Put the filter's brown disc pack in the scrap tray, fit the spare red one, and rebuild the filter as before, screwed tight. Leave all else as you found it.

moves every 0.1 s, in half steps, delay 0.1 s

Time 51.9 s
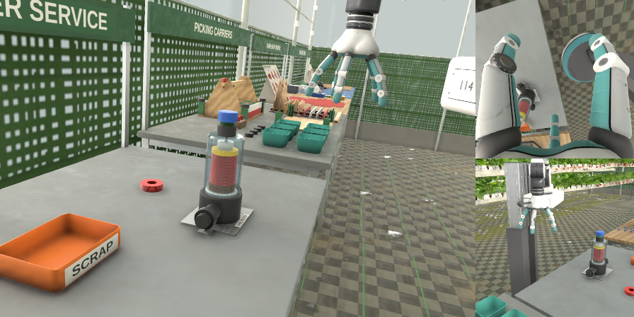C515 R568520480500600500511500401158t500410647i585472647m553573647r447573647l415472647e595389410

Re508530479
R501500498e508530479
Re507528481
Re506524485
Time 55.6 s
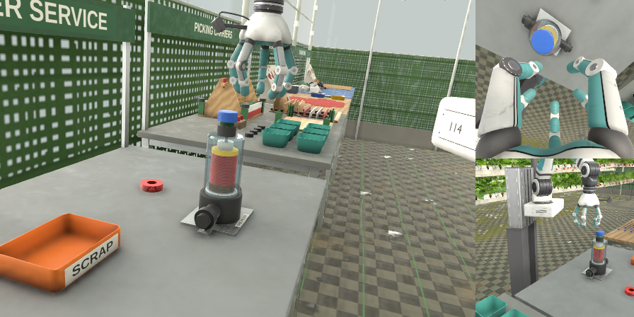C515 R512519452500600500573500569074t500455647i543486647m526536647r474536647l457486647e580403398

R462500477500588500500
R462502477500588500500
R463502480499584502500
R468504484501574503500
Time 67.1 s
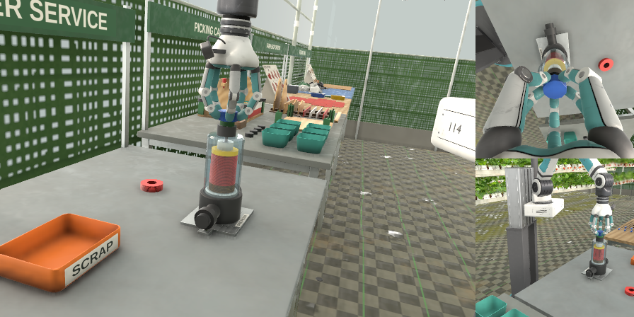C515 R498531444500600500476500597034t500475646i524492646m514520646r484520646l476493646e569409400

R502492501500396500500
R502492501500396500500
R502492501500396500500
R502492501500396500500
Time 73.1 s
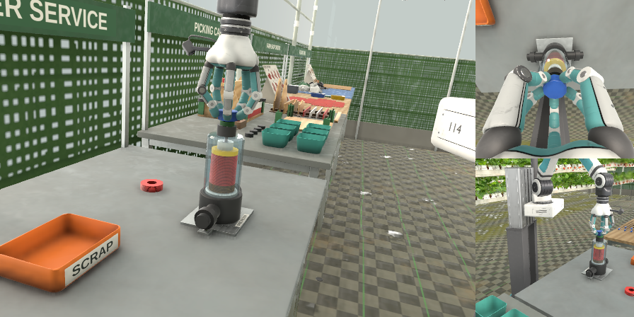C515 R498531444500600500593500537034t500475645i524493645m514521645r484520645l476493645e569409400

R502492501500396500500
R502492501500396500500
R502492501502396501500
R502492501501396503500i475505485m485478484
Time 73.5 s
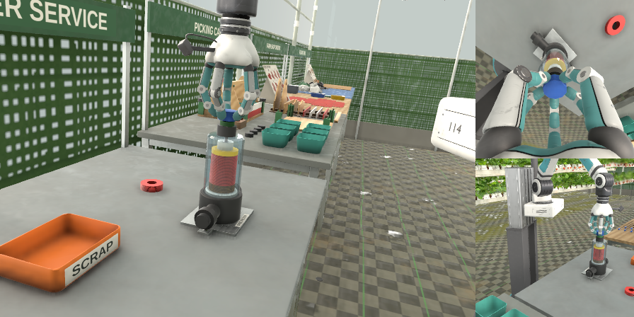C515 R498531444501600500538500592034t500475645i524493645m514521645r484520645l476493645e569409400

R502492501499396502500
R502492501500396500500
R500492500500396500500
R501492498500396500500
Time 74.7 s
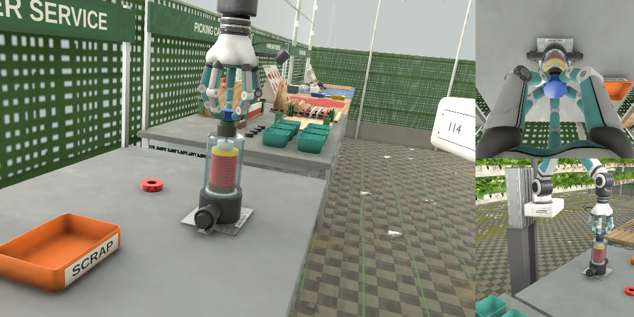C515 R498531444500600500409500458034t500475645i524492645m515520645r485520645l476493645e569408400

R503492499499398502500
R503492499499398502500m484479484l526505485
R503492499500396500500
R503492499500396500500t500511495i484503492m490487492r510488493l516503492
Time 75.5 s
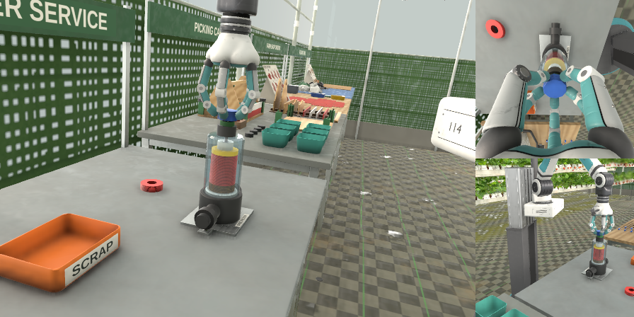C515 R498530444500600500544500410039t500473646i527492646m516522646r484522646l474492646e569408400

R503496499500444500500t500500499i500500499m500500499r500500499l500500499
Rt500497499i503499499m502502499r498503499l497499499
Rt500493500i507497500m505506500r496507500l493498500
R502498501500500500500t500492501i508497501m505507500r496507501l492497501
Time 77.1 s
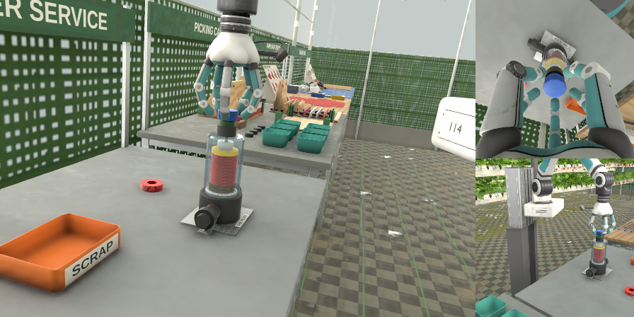C515 R498530444500600500425500434056t500464646i534489646m521529647r479529646l466489646e569408400

R502498501500602500500
R503498499500602500500t500501500i498501500m499498500r500499500l501500500
R503498499500604500500t500505500i495502500m497496500r502496500l504501500
R503498499500604500500t500508500i492503500m495493500r505493500l508502500
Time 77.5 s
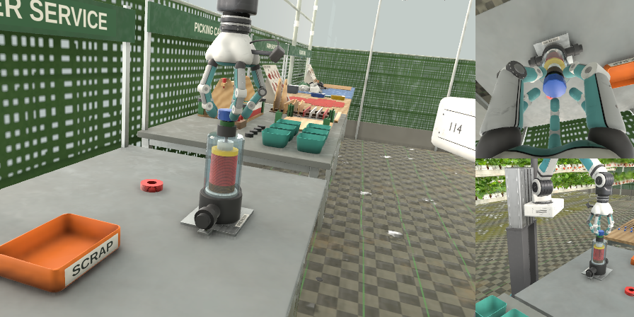C515 R498530444500600500400500507054t500465646i533489647m521529647r479529646l466489646e569408400

R502498501500602500500t500510500i490503500m494491500r506491500l510503500
R502498501500592500500t500510500i490503500m493491500r507491500l511503500
R503498499500554500500t500502499i496501498m498497498r502497499l503501499
R503498499500506500500t500509495i486505492m492489492r508489493l512504493
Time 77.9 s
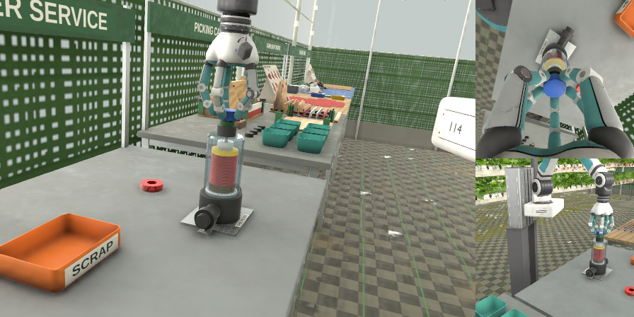C515 R498530444500600500425500567038t500473647i526492647m516522647r484522647l474491647e569408400

R502498501500454500500t500517490i476508485m486480485r514481485l522507486
R502496501500414500500t500519489i473508483m484477483r516478483l525508484
R503492499499400502500i474508484m485479485r516480485
R503490499499398502500l523508486
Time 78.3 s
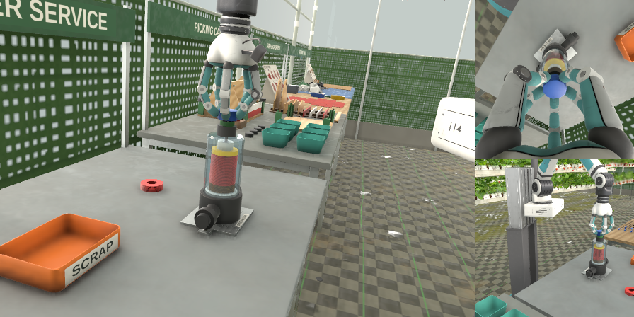C515 R498531444500600500406501535035t500474645i524492645m515520645r484520645l476492645e569409400

R503488499500398500500i475508485
R503488499502398501500
R503488499502398501500
R503486499500398500500
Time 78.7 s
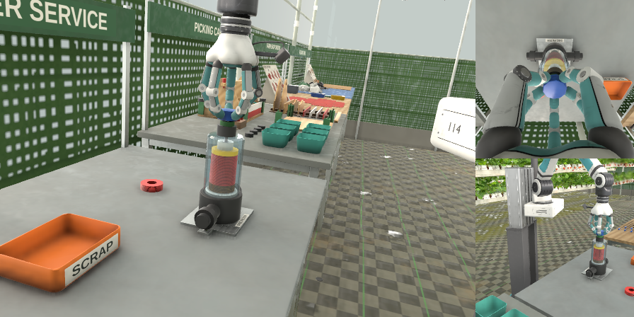C515 R498530444500600500409500459035t500475645i524493645m515521645r484520645l476492645e569408400

R502486501500398500500
R502486501500400500500
R503486499500400500500
R503486499500398500500
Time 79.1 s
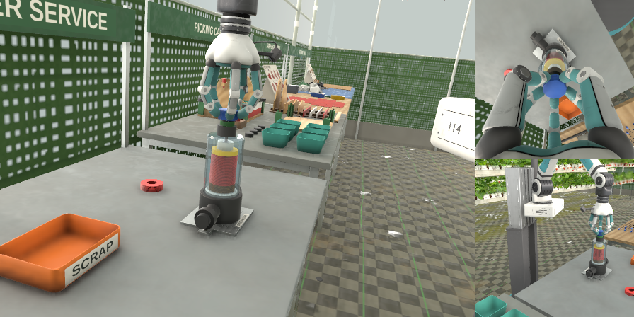C515 R498530444501600500464500407035t500475645i524493645m515521645r484520645l476492645e569408400

R503492499500398500500
R503502499500398500500m485479485r517481485
R503502499500398500500
R503500499500408500500
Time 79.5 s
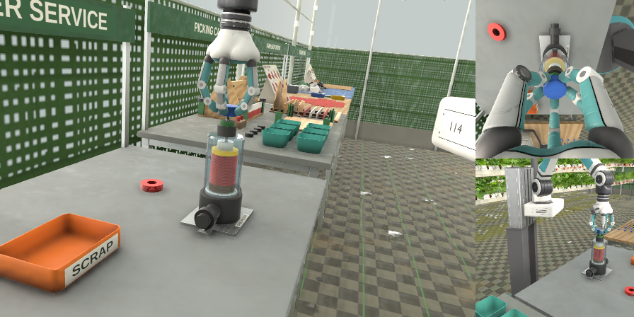C515 R498529444500600500540500408034t500475645i524492645m515520645r485520645l476493644e569408400

R503498499500446500500
hold
hold
R503496499r517481486l522506487
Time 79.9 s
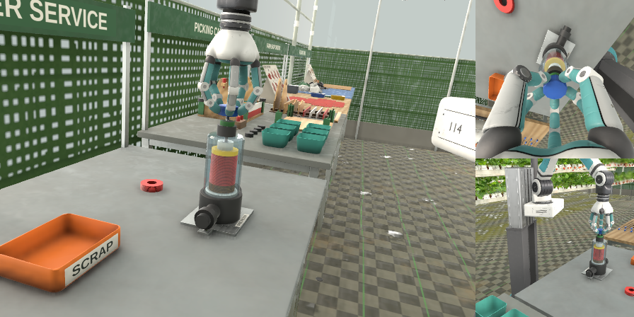C515 R498529444500600500568500427034t500475645i524492645m515520645r485521644l476493644e569408400

R503488499
R503480503500502500500
R502480518500514500500
R499490538500528500500
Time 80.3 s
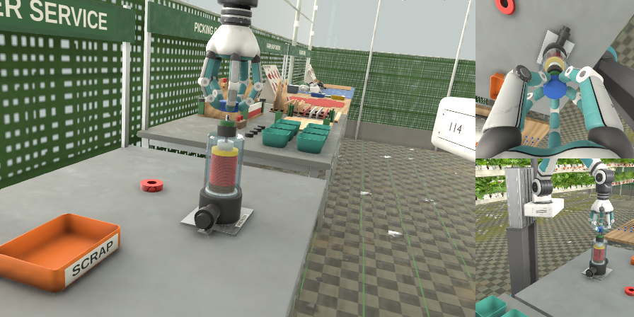C515 R498526444500600500567500426034t500475645i524492645m515520645r485521644l476493644e570407399

R495510564500544500500
R494530585500558500500
R491546591500566500500
R492556589500568500500
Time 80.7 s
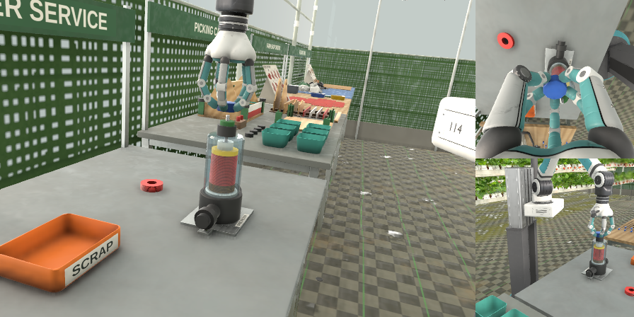C515 R497530460501600500535499406034t500475645i524492645m515520645r485521644l476493644e566412406

R493566581502568501500i475509485l522505488
R493574574502568501500
R495582564502568501500
R496588556502568501500
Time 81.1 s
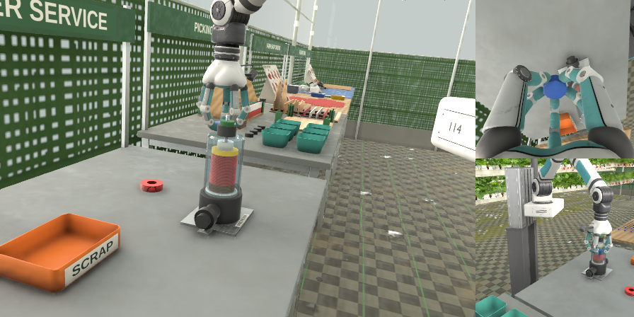C515 R494546478501600499483499402034t500475645i524492645m515520645r485521644l476492644e558425420

R498594546502568501500
R498596533502568501500
R500596522502566501500
R500592511502558501500
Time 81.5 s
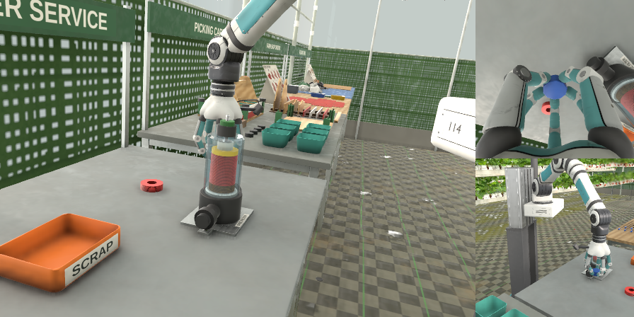C515 R494568487501600499436500424034t500475645i524492645m515520645r485521644l476492644e552442430

R501576503502538501500
R502556501501516503500
R503536499501504503500
R503520499
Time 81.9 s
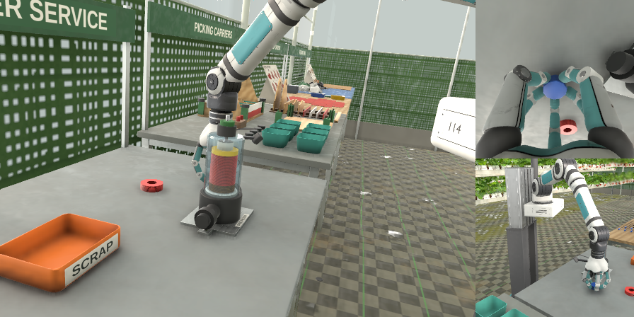C515 R494584489500600499419500441034t500475645i524492645m515520645r485521644l476492644e549454434

R501506498502502501500
R501500498t500513494i481508490m487484490r513486491l517504492
R501498498500502500500t500504498i493503497m496494497r505495497l506501497
R501498498500504500500t500499500i500500501m501500500r500500501l499500500
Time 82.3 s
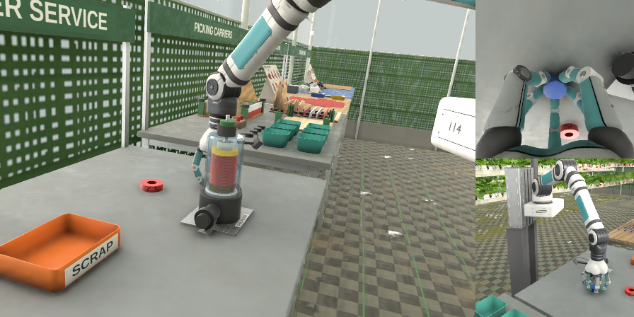C515 R494586489500600500418500442035t500475645i524492645m515520645r485521645l476492645e549456435

R503498499500504500500i500499500r500501500
Ri500500499m500500499
R503500499500502500500t500500499i500500499m500500499r500500499l500500499
R501498498t500498500i502499500m501502500r499502500l498499500
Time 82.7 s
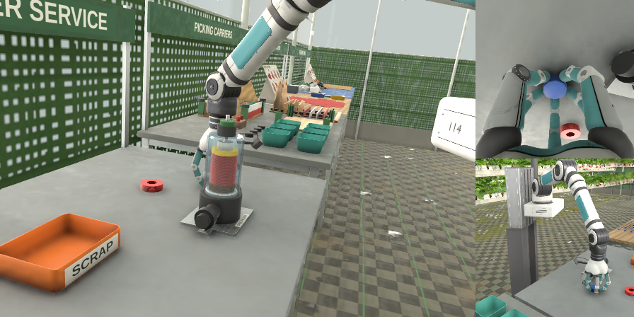C515 R494586489500600500417500444039t500473645i526491645m517522646r484523645l474492645e549456435

Rt500492500i508498500m505507500r495506500l493497500
Rt500489501i511497501m506509501r493509501l490496501
Rt500492501i508498501r495507501l492497501
Rt500496501m502504501r498503501
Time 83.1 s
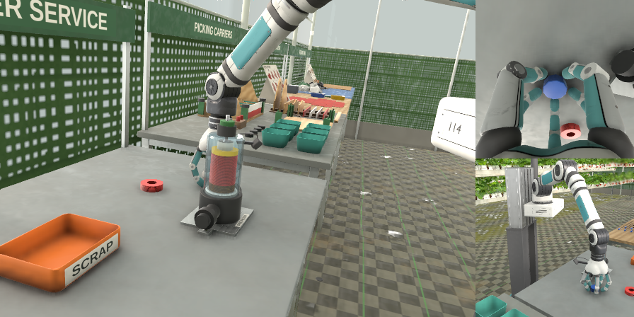C515 R493586489500600500417500445055t500464646i534489646m521528646r479529645l467489645e548456435

Rl498500501
Rr500500501l499500501
R503496497
hold
hold
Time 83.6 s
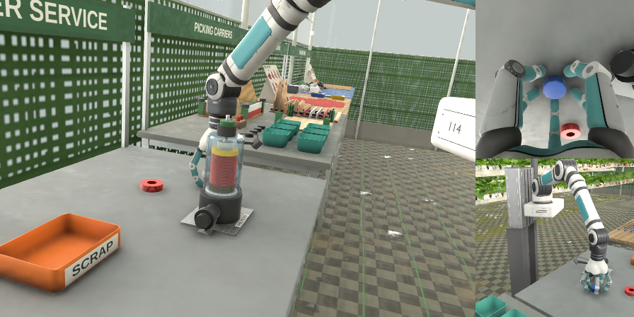C515 R494585488500600500417500445060t500462646i536489646m522531647r478531647l464488646e549456435

hold
R500482500500496500500
R501460498t500501500i499500500m499498500r501498500l502500500
R501434496500500500500r502498499
R503414493500508500500t500505499i492502498m495493498r505493498l508502498
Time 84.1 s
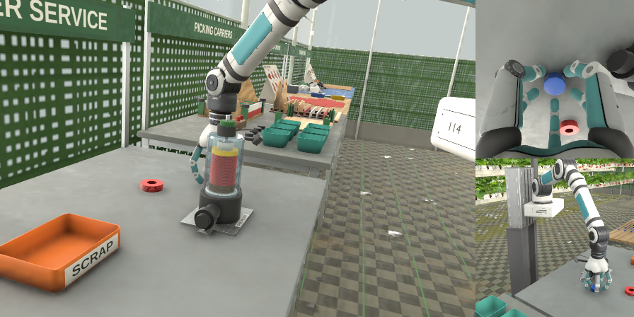C515 R493582488500600500418500443059t500462646i536489646m522531647r478530647l464488647e549453434

R504402484500514500500t500502500i498501500m499499500r501499500l502501500
R505396476500518500500t500503499i495502498m496495498r503495498l505502498
R504396465500518500500t500499501i502499501m501502501r499502501l498500501
R507400458500518500500i502499501r499502501
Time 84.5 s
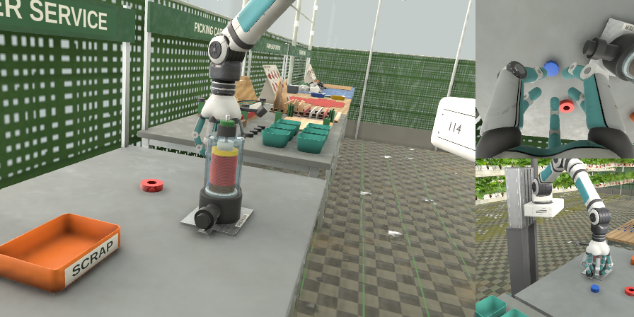C515 R494561485500600500413500451051t500466646i532490646m519527646r481526646l469490646e554438428

R508406450500520500500t500499501
R507410441498520499500
R508416433498520499500
R509420426498518499500
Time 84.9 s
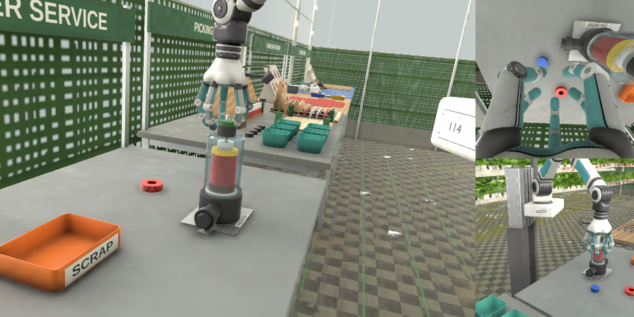C515 R495543476500600501407500463053t500465647i533489646m520528647r480528647l467490646e560423418

R511430419498518499500
R512440412500520500500
R511460414500518500500
R510484423498514499500
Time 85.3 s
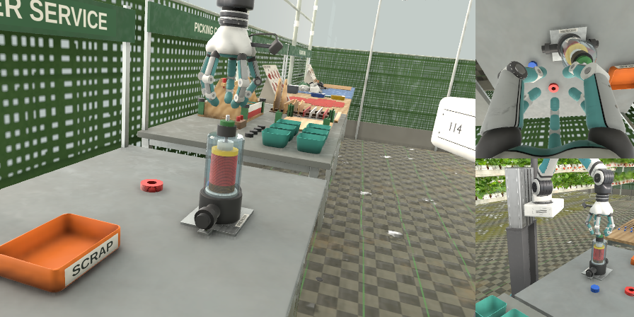C515 R497525457500600501402500479053t500465647i533489647m520528647r480528647l467490647e568410405

R508514445498512499500
R504538467498510499500
R503554486498506499500
R501558496
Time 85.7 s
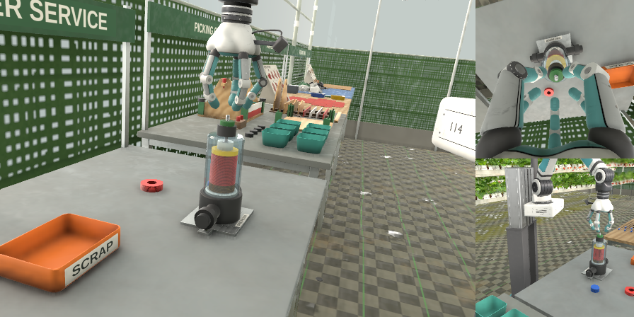C515 R498527444500600500401500489053t500465647i533489647m520528647r480528647l467490647e570408399

R503544499
R503528499t500502500i498501500m499498500r501498500l502500500
R503512499t500505500i495502500m497496500r503495500l505501500
R502504501500502500500t500509500i492503500m495493500r505493500l508502500
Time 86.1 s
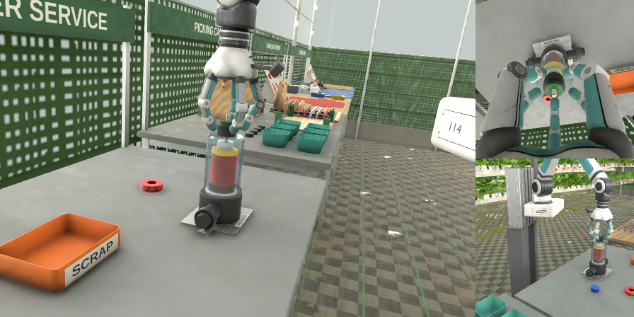C515 R498537443500600500401500490053t500465647i533489647m520528647r480528647l467490647e566411402

R502498501500504500500t500511500i490503500m494491500r506491500l510503500
R502498501500504500500t500503499i496501499m498497499r502497499l504501499
R503498499502504501500t500506497i490503496m494492496r506492496l510503496
R503498499t500508496i488504494m493490494r508489494l513504494
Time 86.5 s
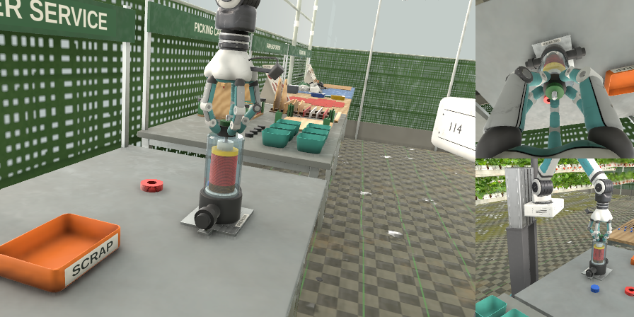C515 R498538444500600500400500492035t500475647i525492647m515521647r485521647l475491647e565411402

R503496499500502500500
R502496501r507491495
hold
hold
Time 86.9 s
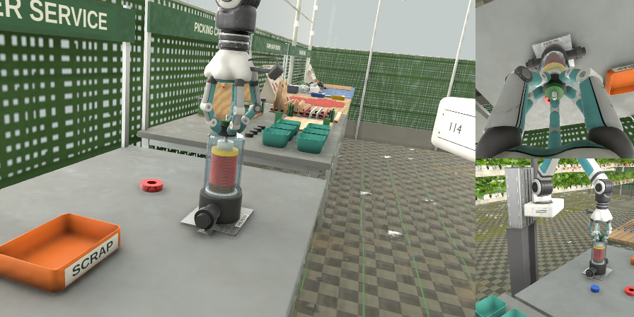C515 R498538444500600500400500494032t500475646i524492646m515519646r486519646l476492646e565411402

R503488499
R503476499
R503456499
R503436499
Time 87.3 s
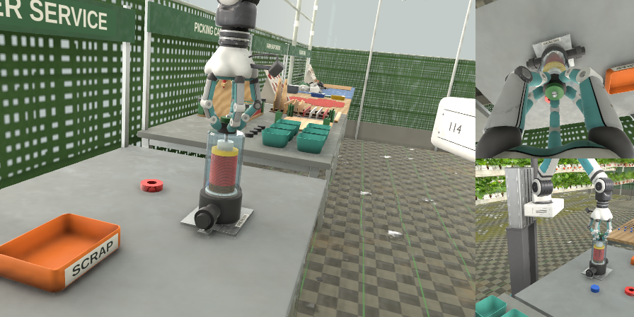C515 R498536444500600500400500494032t500475646i524492646m515519646r486519646l476492646e566410401

R502422501t500508496i487504494m492491495r508490494l513504494
R502416501t500509495i485504492m491489493r509488492l515504492
R501414498t500511494i483505491m490488492r510487491l517505491
R501412498t500511495
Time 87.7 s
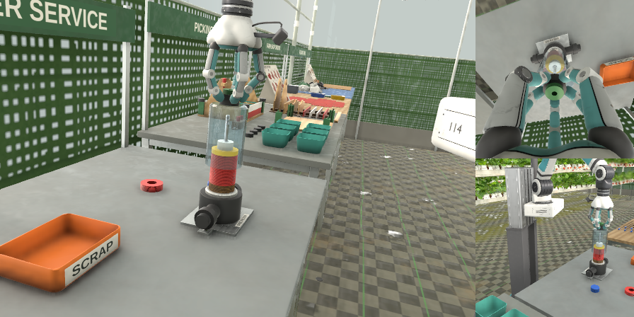C515 R498520444500600500400500494032t500476646i524492646m515519645r486519646l476492646e573406397

R502412501i484505492r509487492
R502414501t500510495
R503422499
R504432495
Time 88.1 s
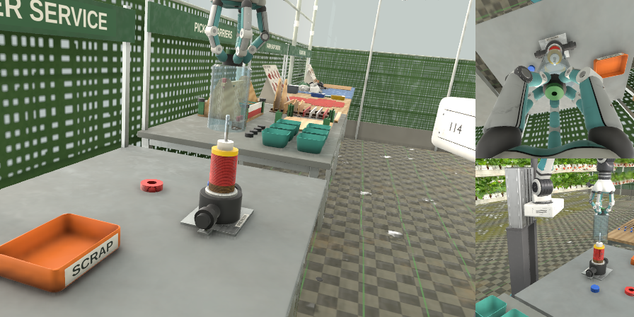C515 R498501444500600500400500494032t500476645i524493646m514519645r486519645l476492646e579402394

R508450486
R512472474
R519496456500498500500
R524518441
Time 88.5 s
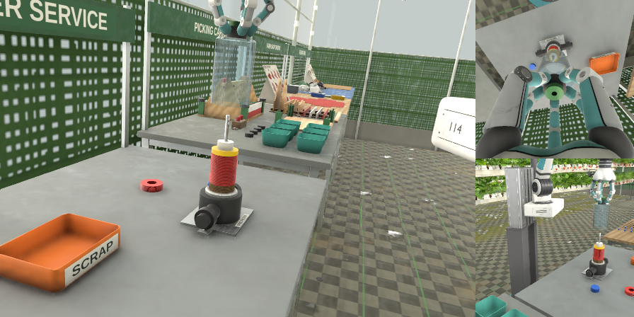C515 R499490440500600500400500494032t500476645i524493646m514519645r486519645l476492646e584400390

R529538430
R531554424
R530564426
R531570430498498499500
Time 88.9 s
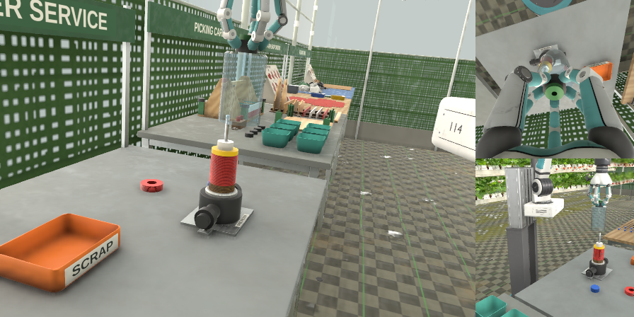C515 R505498425500600500400500493032t500476645i524493646m514519645r486519645l476492646e590398384

R527574435
R525576439499498502500i483504492m490489493r510488492l517504491
R524580443499498502500
R522582446
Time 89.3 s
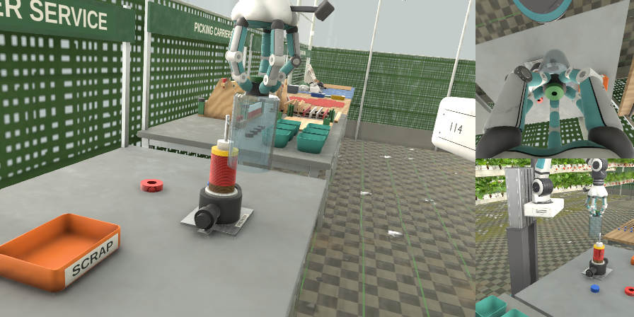C515 R511515410500600500400500491032t500476645i524493646m514519645r486519645l476492646e591397382

R519586454498498499500
R517588461
R512586473
R508578484
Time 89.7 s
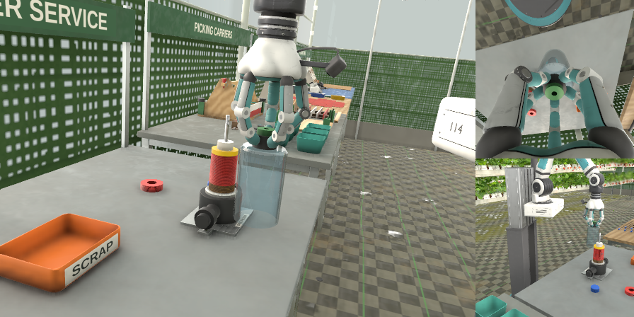C515 R515535400501600500400500490032t500476645i524492646m514519645r486519645l476492646e583399382

R505564493
R504550500
R504532501
R502516501
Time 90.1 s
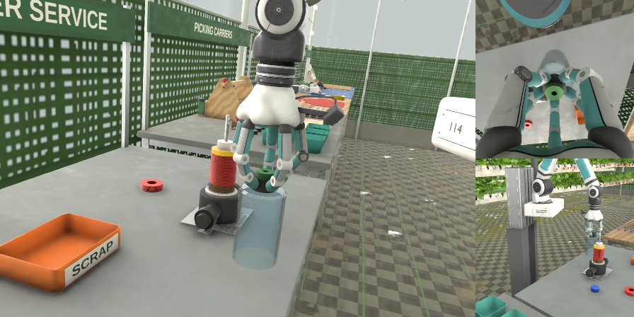C515 R515550397501600500400501490032t500476645i524492646m514519645r486519645l476492646e571404384

R502506501
R502500501502502501500t500508497i487503494m492492495r508491495l513503494
Rt500503499i495501498m497497498r503497498l505501498
R502498501500504500500t500499500i501500500m500501500r500501500l499500500
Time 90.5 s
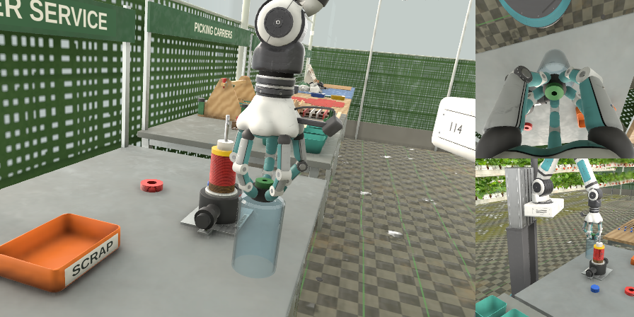C515 R516553397500600500400500491032t500476645i524492646m514519645r486519646l476492646e569405385

hold
R502498501500502500500t500499500i501500500m500501500r500500499
Rt500499500m500501500r500500499l500499500
Rt500497500i502499500m502502500r498502500l498499500
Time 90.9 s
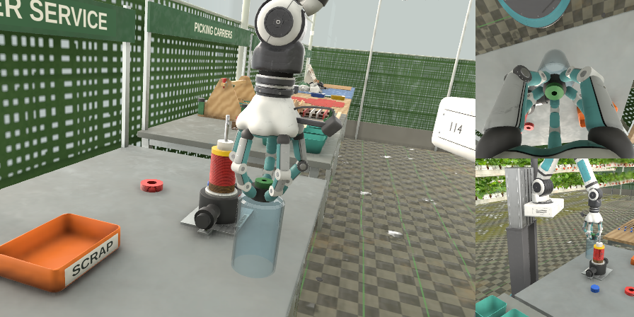C515 R515553397500600500400500493036t500474646i526492646m515521646r485521646l474492646e569405385

Rt500493500i507497500m505506500r495507500l493497500
Rt500493500m505506500r495507501l492497500
Rl494498500
Rt500497501m502503501
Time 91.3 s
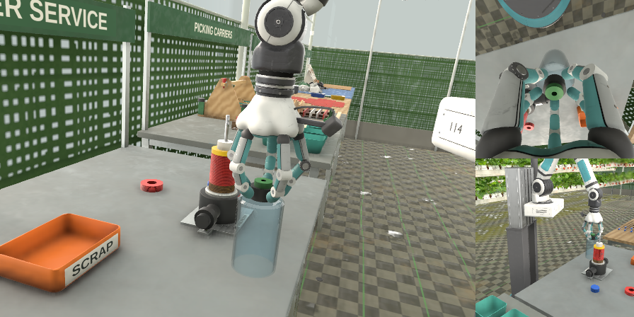C515 R515553397500600500400500493049t500467646i531490646m519526646r481526646l468489646e569405385

R501500503
hold
hold
hold
R504482501
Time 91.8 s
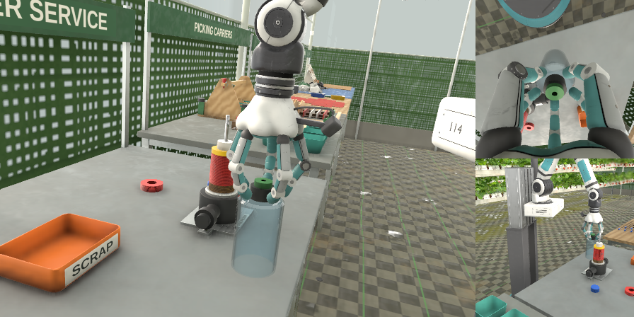C515 R515553398500600500400500493053t500465647i533489646m521528647r480528646l467489646e569405385

R503466503
R501452503499512502500
R500444504500530500500t500502500i499500500m498499500r501499500l501501500
R497442514500562500500m499499500
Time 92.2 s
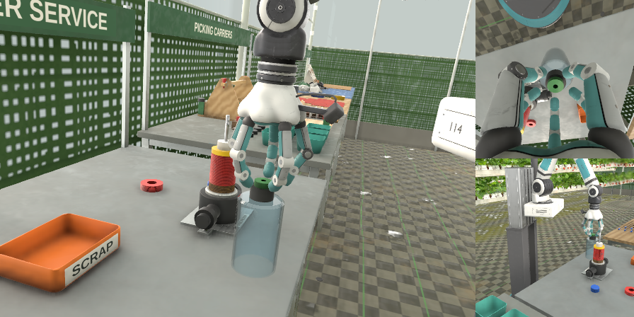C515 R515547398500600500400500497053t500465647i533489646m521528647r480528646l467489646e575402384

R491448524500588500500t500507497i492503497m494492497r505493497l508503497
R487454534498598499500t500502500i500500501m499499500r501499500l501500500
R486460542500602500500t500502500i499500500m499498500r501499500l501500500
R485466546500602500500t500506498i492502497m495493497r505493497l508502497
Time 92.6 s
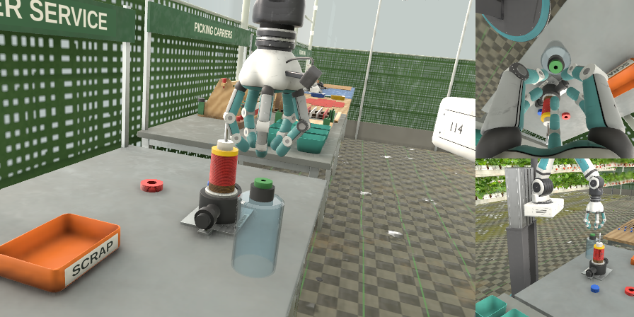C515 R514535403500600500416500554043t500470645i529491645m517524645r482524645l471491645e582400383

R484470548500602500500t500499501i500500501m501501501r499501501l500500501
R484472549500602500500
R482476549500600500500
R481480551500600500500t500498500
